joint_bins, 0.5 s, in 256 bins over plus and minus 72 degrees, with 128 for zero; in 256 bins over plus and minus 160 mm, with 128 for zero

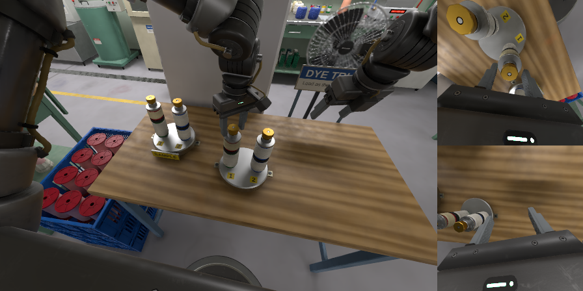R joints 138 31 -125 113 -57 16 -24, 546 -219 273, 33 9 -94, 26 -97 0, 74. L joints 132 0 -127 99 -48 37 -132, 499 41 214, 0 0 -100, -63 78 0, 52. Torso joints 665. Base. Head 11 49. Camera 127 14 559, 65 12 -75, 19 -98 0

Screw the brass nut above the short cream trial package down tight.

128 128 128 128 128 128 128 172 137 132 128 127 125 138 123 121 128 128 128 128 128 128
